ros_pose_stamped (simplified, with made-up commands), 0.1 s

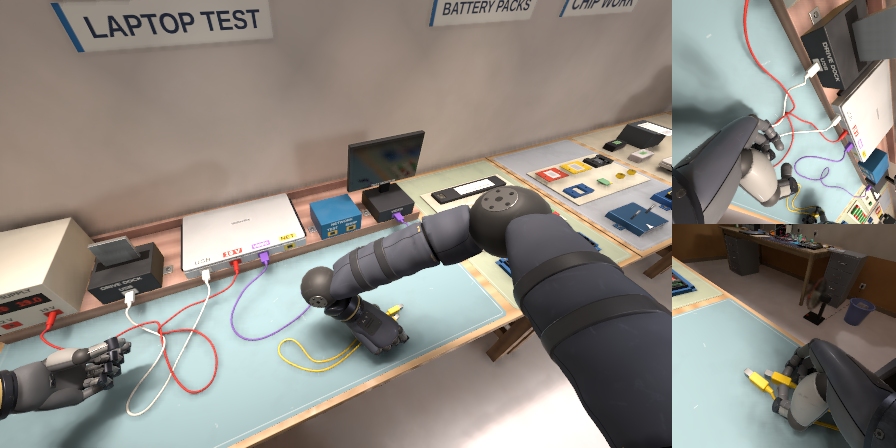R 418 -108 817, 36 -32 -88, -68 -74 -1, 2, tips 18 33 106, 19 57 108, 7 43 73, -10 40 65, -21 40 59. L 317 363 932, 56 -81 -18, -23 -36 90, 11, tips 18 -29 106, 17 -65 107, 6 -44 74, -10 -40 66, -21 -39 59. Base. Camera 133 3 1404, 72 2 -69, 3 -100 0
right_pose: {position: {x: 0.4179, y: -0.1079, z: 0.8170}, orientation: {x: 0.902, y: -0.354, z: 0.234, w: 0.086}}
right_gripper: {position: 0.0017}
right_thumb: {thumb_x: 0.0177, thumb_y: 0.0333, thumb_z: 0.1059}
right_index: {index_x: 0.0187, index_y: 0.0566, index_z: 0.1079}
right_middle: {middle_x: 0.0067, middle_y: 0.0434, middle_z: 0.0734}
right_ring: {ring_x: -0.0099, ring_y: 0.0402, ring_z: 0.0651}
right_little: {little_x: -0.0212, little_y: 0.0396, little_z: 0.0586}
left_pose: {position: {x: 0.3171, y: 0.3635, z: 0.9319}, orientation: {x: 0.764, y: 0.078, z: 0.312, w: 0.559}}
left_gripper: {position: 0.0106}
left_thumb: {thumb_x: 0.0178, thumb_y: -0.0288, thumb_z: 0.1061}
left_index: {index_x: 0.0175, index_y: -0.0652, index_z: 0.1075}
left_middle: {middle_x: 0.0065, middle_y: -0.0436, middle_z: 0.0743}
left_ring: {ring_x: -0.0098, ring_y: -0.0402, ring_z: 0.0659}
left_little: {little_x: -0.0214, little_y: -0.0393, little_z: 0.0594}
base: {forward: 0.0000, left: 0.0000, turn_left: 0.000}

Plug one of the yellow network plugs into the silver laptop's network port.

right_pose: {position: {x: 0.4180, y: -0.1079, z: 0.8184}, orientation: {x: 0.902, y: -0.354, z: 0.234, w: 0.086}}
right_gripper: {position: 0.0000}
right_thumb: {thumb_x: 0.0188, thumb_y: 0.0421, thumb_z: 0.1025}
right_index: {index_x: 0.0206, index_y: 0.0472, index_z: 0.1033}
right_middle: {middle_x: 0.0067, middle_y: 0.0434, middle_z: 0.0704}
right_ring: {ring_x: -0.0099, ring_y: 0.0402, ring_z: 0.0623}
right_little: {little_x: -0.0211, little_y: 0.0396, little_z: 0.0563}
left_gripper: {position: 0.0108}
left_thumb: {thumb_x: 0.0180, thumb_y: -0.0281, thumb_z: 0.1063}
left_index: {index_x: 0.0172, index_y: -0.0651, index_z: 0.1074}
left_middle: {middle_x: 0.0065, middle_y: -0.0436, middle_z: 0.0744}
left_ring: {ring_x: -0.0098, ring_y: -0.0403, ring_z: 0.0656}
left_little: {little_x: -0.0206, little_y: -0.0395, little_z: 0.0587}
